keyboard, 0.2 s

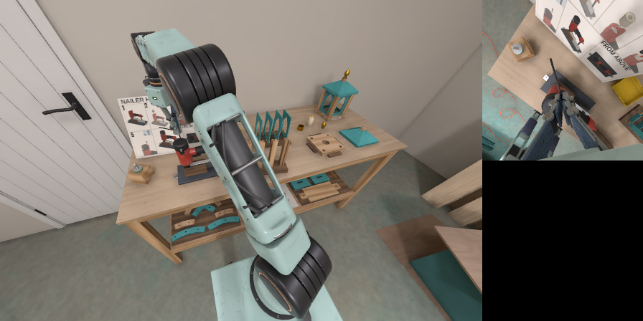R -261 386 543, 0 100 0, 30 0 95, 3. Base. Camera 616, 0 72 69, 100 0 0

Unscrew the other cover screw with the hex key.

> f1 w1 x3
